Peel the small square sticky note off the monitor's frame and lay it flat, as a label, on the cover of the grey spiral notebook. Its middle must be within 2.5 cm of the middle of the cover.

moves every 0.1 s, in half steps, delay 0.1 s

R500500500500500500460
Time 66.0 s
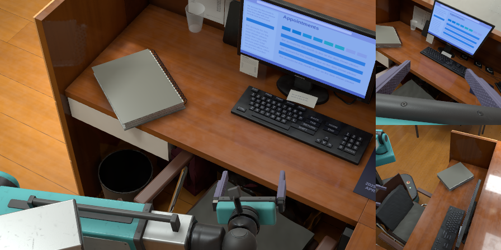C549 R537813476519536591597482486128e500791418

R502502510498500498460
R502506528493498497460
R506512552487496496500
R509518571481496495500
R510524588477494494462
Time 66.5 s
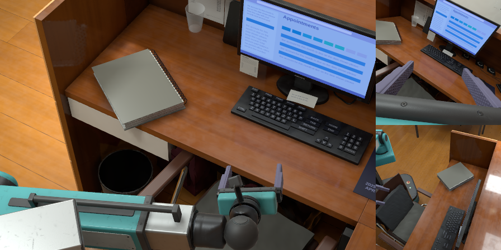C549 R539815486518543588597479490092e501788428

R510528600474494492500
R507530606472492488500
R503528607472490486500
R500528605472490486500
R498530604471490484500
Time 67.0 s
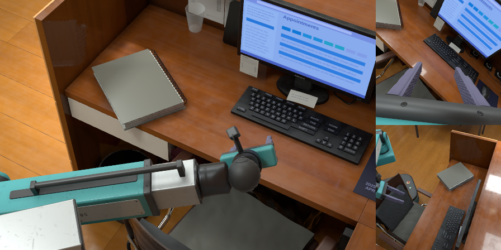C549 R540823513517562576595468505075e504784458

R494532604471488482500
R490530605471486482500
R488530603471486482500
R488530603471486480500
R484530602473484480500
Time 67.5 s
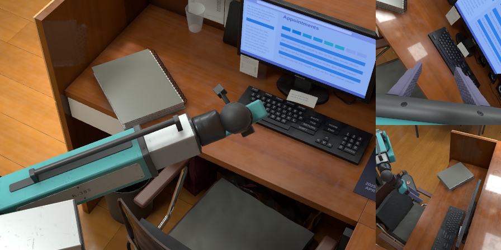C549 R538831541521578559586457526075e500782491

R482530602473484480500
R479530600470482478500
R477532601470482476500
R475532599470480476500
R473530597470480476500
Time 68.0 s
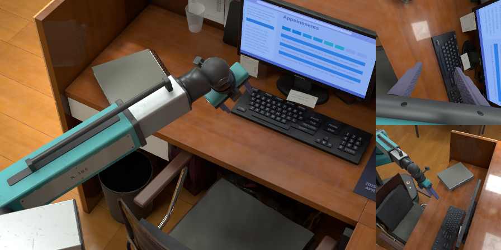C549 R532840567529587541571452552075e492783525

R471530598470480476500
R469530598468480475500
R469530598468478475500
R469530596467478473500
R470530594465480471500
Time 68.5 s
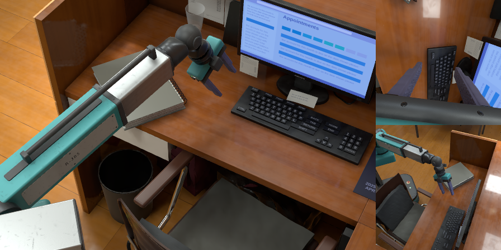C549 R524848593544587521547458577075e478789560

R468532594463480471500
R471530596459482470500
R473528595456482466500
R482524590456484462500
R492522578456488462500
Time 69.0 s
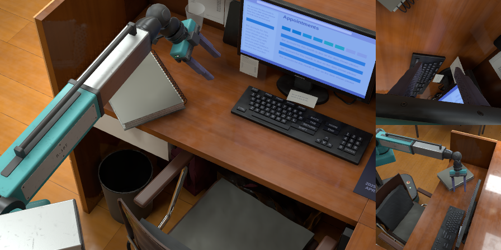C549 R517856618566575499523481595075e459803597

R503516560460494468500
R509510541472498474500
R509504521483500482500
hold
hold
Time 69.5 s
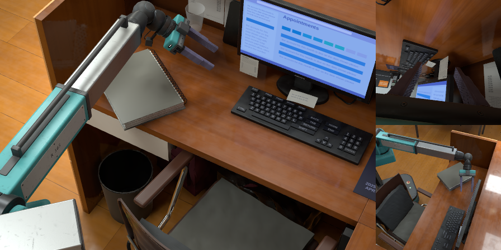C549 R519858628580558485519500598075e453816615

hold
hold
R511508504500500500460
R522516509500502500460
R535528515500502500460
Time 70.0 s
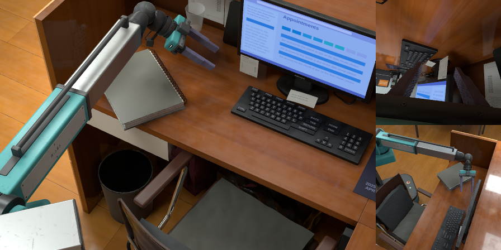C549 R521860628580558484519500598069e455817616

R545536517500502500463
R556538511498502500500
R562534506498502498500
R557524501500502498500
R548518496
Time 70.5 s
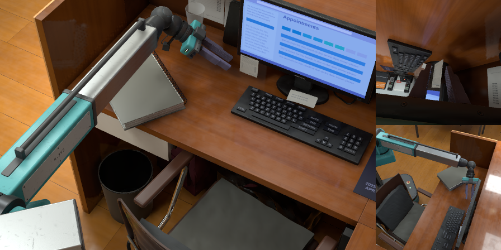C549 R535868631580557482522500598032e468826621

R539512492
R527508494
R514504498
hold
hold
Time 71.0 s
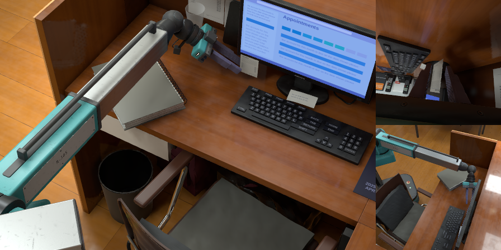C549 R541870630580557482522500598032e473827620

R500500500500500500468
hold
hold
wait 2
R500498498
hold
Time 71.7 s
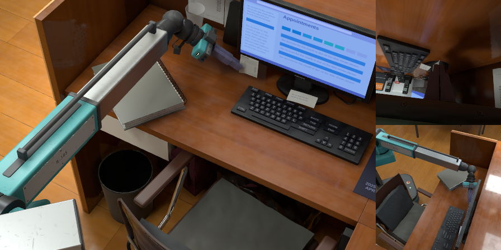C549 R541870630580558482521500598000e473827620

hold
R499496496499500504500
R497496494495500509500
R497494492492498511500
R495492495490496516500
R493490493488494516500
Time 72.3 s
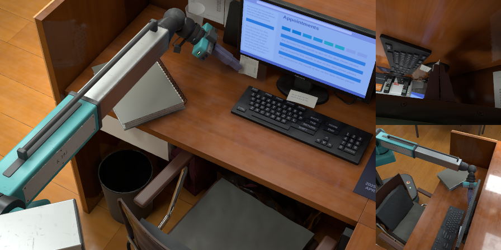C549 R540870629576562481519506598000e476824621

R489488494488494514500
R482484491488494514500
R475480486488492512500
R461478474487492508500
R456482464486494504500
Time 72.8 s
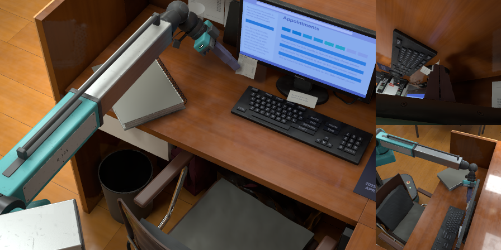C549 R537867626570568478512520597000e475817619

R460482468490496502500
R472486476494496501500
R488494488
R495498497498500500500
hold
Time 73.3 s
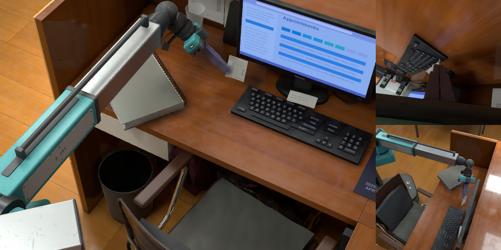C549 R529864620570568476508526596000e469815614

hold
hold
R491494495495490505500
R480488491489476508500
R466478487481460511500
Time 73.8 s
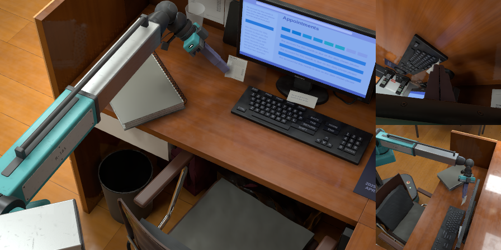C549 R528863619569569477502529596000e467813612

R453472487476448514500
R441468487470436515500
R431466489468428515500
R424470492465424512500
R420472494467422507500
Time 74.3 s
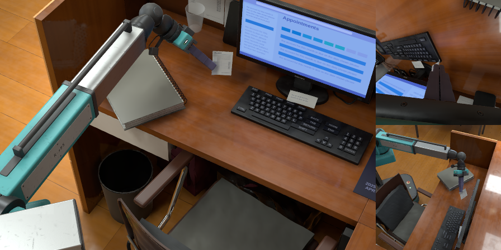C549 R513855616567574498450548573000e453803593

R417476499468422501500
R415480501467420499500
R412482506469420495500
R412484508470420491500
R414490507472422486500
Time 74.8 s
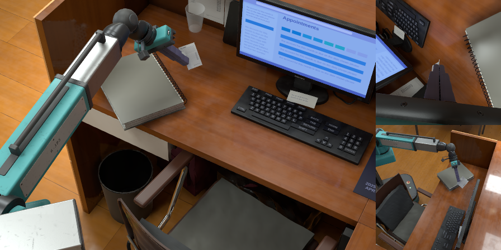C549 R491849616560576523421561507000e437797576

R416492509471422484500
R419494511473422482500
R423496512474422478500
R427500512476422473500
R433504511477422471500
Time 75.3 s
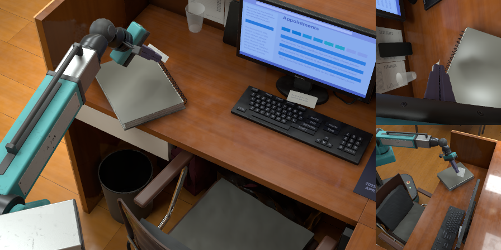C549 R469848619550575543452566442000e424797564

R445508511479426469500
R453510511479428467500
R463510510481434469500
R473510506485444470500
R484510502490458475500
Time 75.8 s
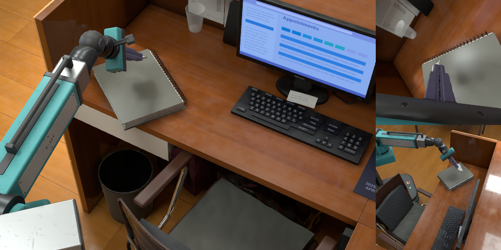C549 R456850621538572558516556419000e421801557

R490508502493470483500
R496504501497484492500
R498500500498494498500
hold
hold
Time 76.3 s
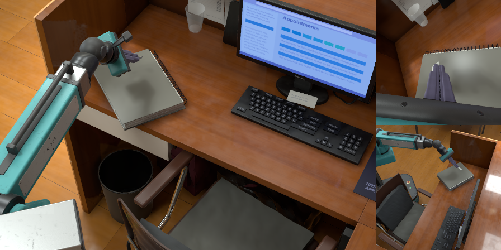C549 R454851622534571561537550422000e421802555

hold
R502518500
R502536498
R503554495500500498500
R505562491
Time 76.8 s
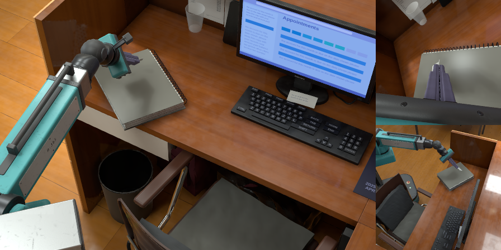C549 R455856621534571561537550422000e422808555

R508558485496500499500
R511548478493500497521
R510538476491500495500
R511532478489500496500
R506520487483500493500
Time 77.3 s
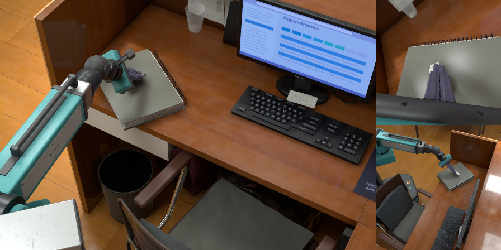C549 R457869617536573558538545419004e422816553

R501510496476500490500
R498504500470500487500
R500504502467500485500
R500504502467500485500
R500504502469502485500
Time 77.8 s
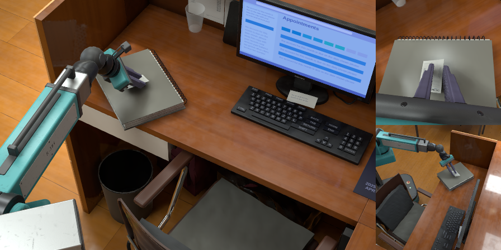C549 R457872616545580539542520412021e418814566

R500506502469500485500
R498506500469500485500
R498504500470500487500
R498504502474500488500
R500512502480500491500
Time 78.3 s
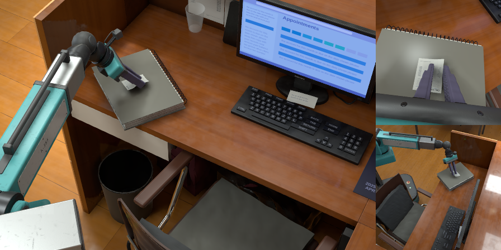C549 R457873616556581517543489410021e412815581

R500518500489500494500
R500514500
R500508500498500500500
hold
hold
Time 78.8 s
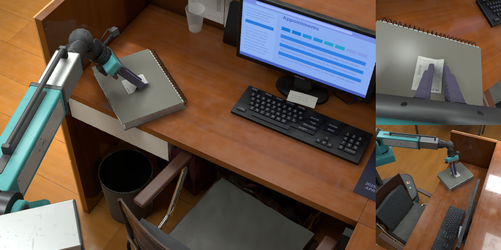C549 R457875616559580511542481411021e411817584

R502500498
R503494495
R512490486
R519492479
R521498478
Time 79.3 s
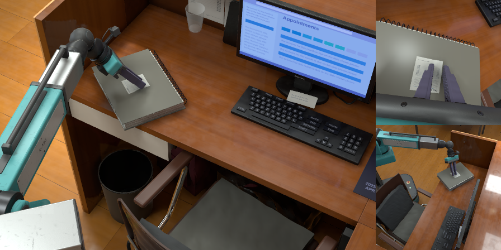C549 R459874614559580510542481411021e413816582

R518502483
R512508488
R505512495
R502510500
hold
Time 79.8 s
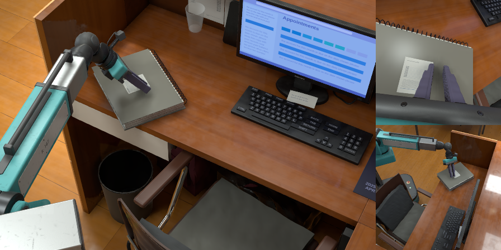C549 R462875611559580511542481411021e415817579

hold
R500488500500502500510
R500470500502502502540
R500448500511500504540
R502434498520500509540
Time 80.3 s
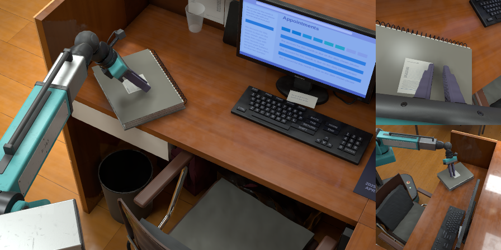C549 R462871611558581512542483411029e415812577

R502428498526500512540
R502428498531500515540
R502434498530500513540
R503444495526500512528
R502460498520500509500
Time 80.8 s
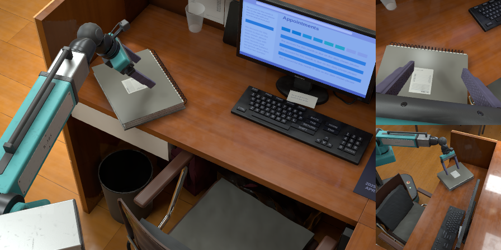C549 R463853610548582532542510410128e421797563

R502472500513500506500
R500486500
hold
hold
hold
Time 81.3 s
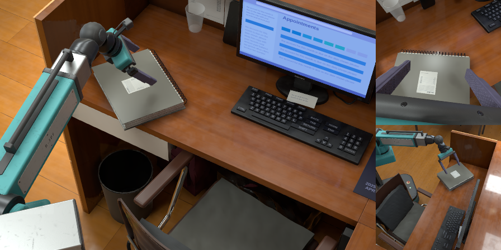C549 R463848610545581538542519411128e422794560

hold
hold
hold
hold
hold
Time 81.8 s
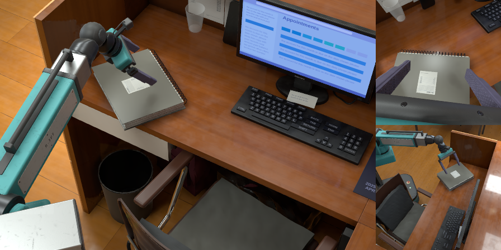C549 R463848610545581538542519411128e422794560

hold
hold
hold
hold
hold
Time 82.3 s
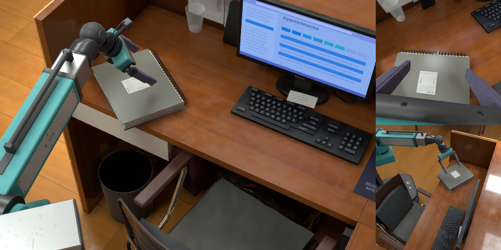C549 R463848610545581538542519411128e422794560

done
